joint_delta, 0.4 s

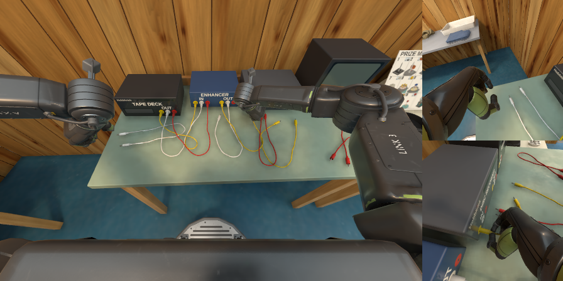R joints 88 24 -107 80 -124 83 -7, 624 -182 840, 54 17 -82, -8 -96 -25, 0, tips 17 37 107, 19 53 108, 7 45 63, -10 43 56, -22 41 51. L joints 133 55 -133 135 -103 104 -1, 385 339 979, 39 7 -92, 19 -98 0, 7, tips 17 -31 106, 18 -63 108, 6 -44 74, -10 -40 66, -22 -39 60. Torso joints 371. Base. Head 0 54. Camera 97 1 1330, 59 0 -81, 0 -100 0

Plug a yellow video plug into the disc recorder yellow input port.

R506506501517503509505501t501497500i500506499m500498506r500498506l501498505 L500500500501500500500499t500499500i500500499m500500500r500500500l500500500 B500500500 E499500
